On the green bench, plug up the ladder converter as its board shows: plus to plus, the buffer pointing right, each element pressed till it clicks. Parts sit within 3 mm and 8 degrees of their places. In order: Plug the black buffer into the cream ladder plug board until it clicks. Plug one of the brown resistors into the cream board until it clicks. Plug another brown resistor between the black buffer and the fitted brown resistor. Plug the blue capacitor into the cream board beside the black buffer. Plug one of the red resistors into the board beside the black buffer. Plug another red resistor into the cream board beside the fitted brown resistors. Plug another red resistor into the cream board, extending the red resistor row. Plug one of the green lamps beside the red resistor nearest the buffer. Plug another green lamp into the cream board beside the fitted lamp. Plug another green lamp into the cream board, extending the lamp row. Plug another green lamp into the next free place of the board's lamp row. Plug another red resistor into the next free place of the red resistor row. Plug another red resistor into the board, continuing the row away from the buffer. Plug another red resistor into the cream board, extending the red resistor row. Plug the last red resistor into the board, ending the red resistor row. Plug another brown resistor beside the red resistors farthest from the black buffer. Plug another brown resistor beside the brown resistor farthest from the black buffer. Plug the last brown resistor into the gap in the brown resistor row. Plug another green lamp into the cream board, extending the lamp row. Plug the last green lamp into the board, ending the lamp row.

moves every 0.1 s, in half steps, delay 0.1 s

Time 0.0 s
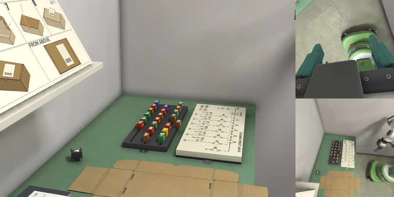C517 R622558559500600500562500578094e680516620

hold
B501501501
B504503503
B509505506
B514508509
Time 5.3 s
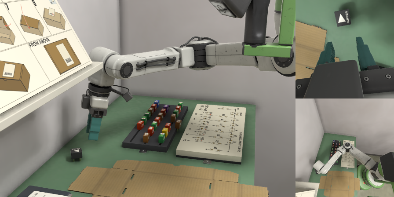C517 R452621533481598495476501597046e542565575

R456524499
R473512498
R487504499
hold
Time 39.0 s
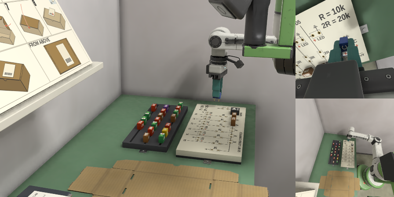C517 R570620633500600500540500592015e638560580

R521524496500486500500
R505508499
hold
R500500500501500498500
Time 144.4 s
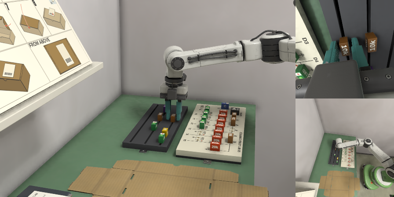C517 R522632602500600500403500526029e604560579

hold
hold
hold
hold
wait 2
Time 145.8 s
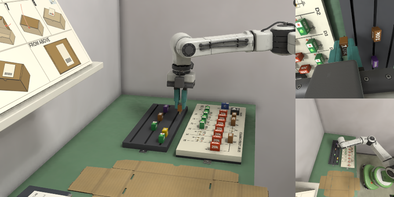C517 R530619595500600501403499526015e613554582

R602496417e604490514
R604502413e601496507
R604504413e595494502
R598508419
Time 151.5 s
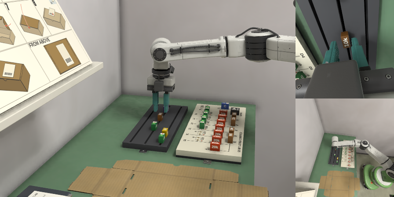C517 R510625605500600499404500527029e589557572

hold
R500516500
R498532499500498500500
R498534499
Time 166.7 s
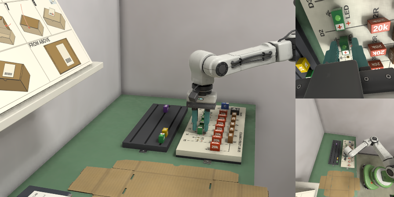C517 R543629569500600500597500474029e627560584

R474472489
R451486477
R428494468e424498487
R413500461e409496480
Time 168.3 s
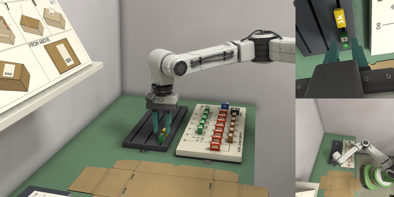C517 R509626555500600500597500474029e593559574

R501532498
R501522498
R500510500
R500502500
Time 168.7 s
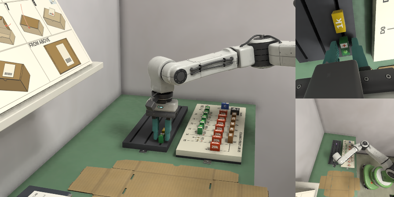C517 R509632554500600500597500474029e593563573

hold
R501500498500500500471
hold
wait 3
R500498500
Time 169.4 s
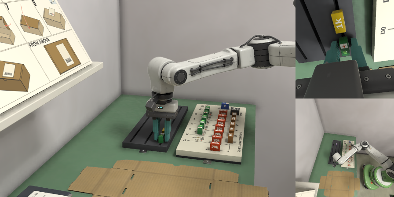C517 R509632554500600500596500474022e593563573

hold
hold
hold
hold
R500478500
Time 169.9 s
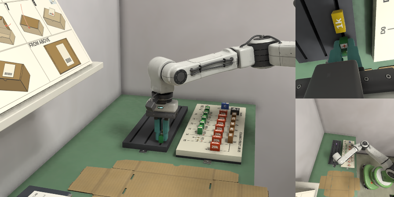C517 R509632554500600500596500474015e593563573

R502456501500498500500e504472505
R504442500500488500500e508460507
R509444501500472500500
R518458501500448500500
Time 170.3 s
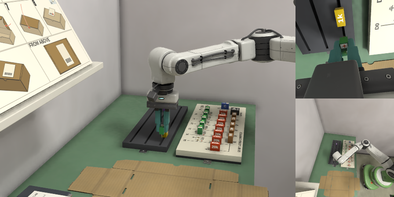C517 R510623554500600500598500480015e593558574

R527474502500426500500
R531488503500410500500e525490513
R533496504501400498500e529490513
R534500502499396497500e528490512
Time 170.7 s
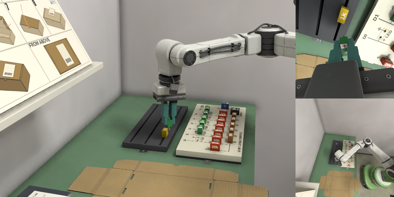C517 R515618555499600500593500536015e598554577

R534502502498398499500e528492512
R534500502500398500500e530496511
R536498503500396500500e530494511
R536498503500396500500
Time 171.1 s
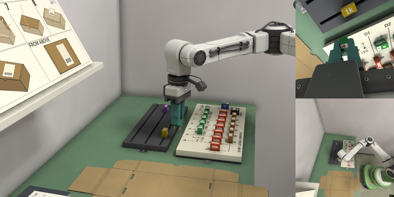C517 R523618555500600500543500590015e605553579

R536500503501398498500
R534498502501398498500e529492510
R534500502500396500500e530492511
R534500502500396500500e532492510
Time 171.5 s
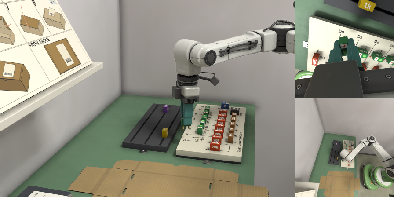C517 R530618556500600500469500595015e611552581

R534506502500398500500e531498507
R531520503501404498500
R530532504500414500500
R521530501500436500500
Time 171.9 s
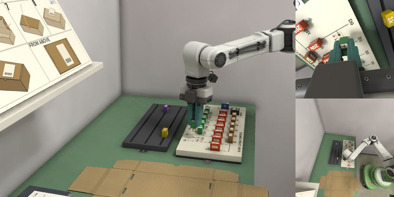C517 R537621556500600500414500550015e618552583

R513520501500460500500
R505508499500480500500
Re500496500
hold
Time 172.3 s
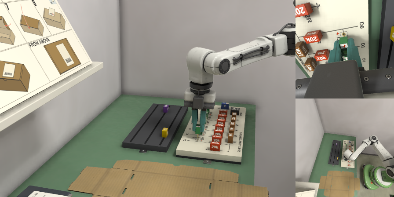C517 R540625556500600500403500526015e621555583

hold
R502508501
R502516501
R499522502
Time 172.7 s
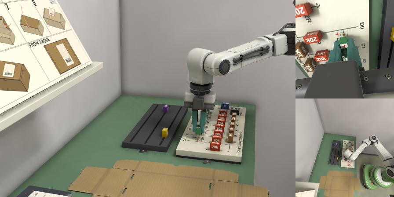C517 R540626557500600500404500526015e621554583

R500522500
R500524500
R500524500
R500524500
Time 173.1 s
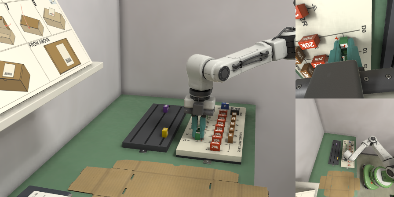C517 R540630557500600500404500526015e621558583

R500532500
R500526500
R500518500
R502506501e500498500
R502498501e502490501
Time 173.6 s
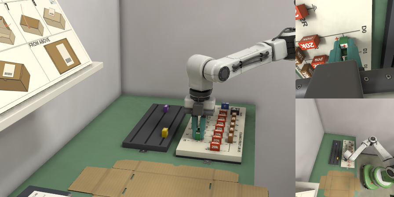C517 R540630557500600500404500526015e620558583

R500496500
hold
hold
R500496500500500500515
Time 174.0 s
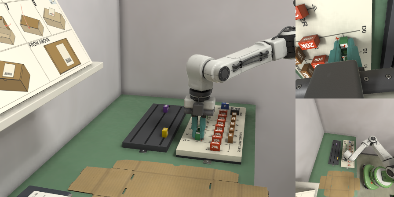C517 R540630557500600500404500526015e620557583

hold
hold
hold
hold
hold
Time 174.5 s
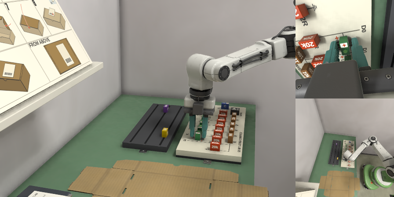C517 R540630557500600500404500526030e620557583

R500490500
R500470500
R500446500500500500540
R502424501
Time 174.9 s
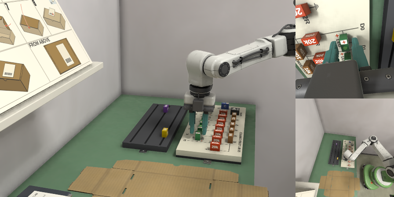C517 R540626557500600500404500526030e621555583

R502410501
R500406500e505440499
R500418500e502444497
R500436500
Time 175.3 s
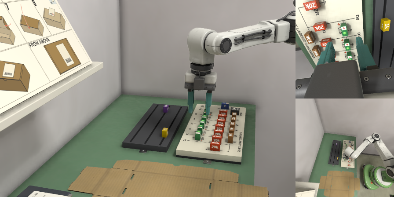C517 R540607557499600500404499526049e622545583

R500460500
R500482500
hold
hold
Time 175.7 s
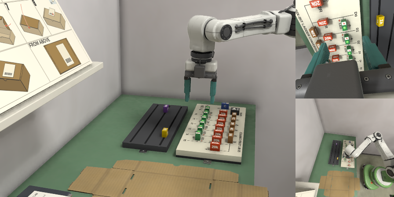C517 R540600557500600500404500526070e622539583

hold
hold
hold
hold
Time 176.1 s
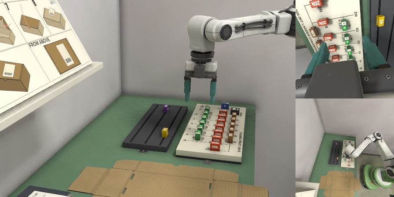C517 R540600557500600500404500526070e622539583

hold
hold
hold
hold
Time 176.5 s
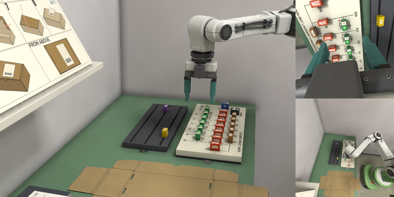C517 R540600557500600500404500526070e622539583

done
